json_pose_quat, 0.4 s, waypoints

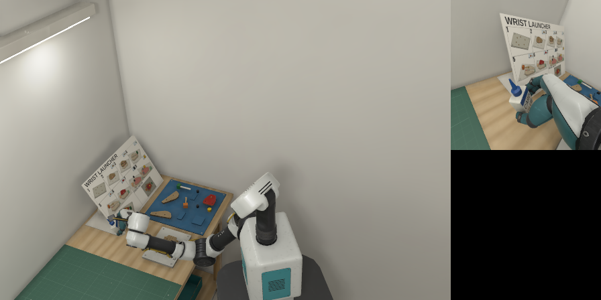R 555 -438 106, 46 -13 -88, 2 -99 16, 40, tips 15 18 124, 24 72 125, 6 72 126, -10 43 56, -22 42 51. Base. Camera 303 868 1450, -13 -79 -59, -99 16 1
{"arm": {"position": [0.555, -0.438, 0.106], "rotation": [0.074, 0.969, 0.029, 0.233], "gripper": 0.040, "thumb": [0.015, 0.018, 0.124], "index": [0.024, 0.072, 0.125], "middle": [0.006, 0.072, 0.126], "ring": [-0.010, 0.043, 0.056], "little": [-0.022, 0.042, 0.051]}, "base": [0.000, 0.000, 0.000]}

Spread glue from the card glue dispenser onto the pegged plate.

{"arm": {"position": [0.523, -0.445, 0.104], "rotation": [0.037, 0.973, 0.222, 0.052], "gripper": 0.025, "thumb": [0.016, 0.030, 0.123], "index": [0.023, 0.067, 0.124], "middle": [0.006, 0.066, 0.124], "little": [-0.021, 0.041, 0.051]}, "base": [0.000, 0.000, 0.001]}
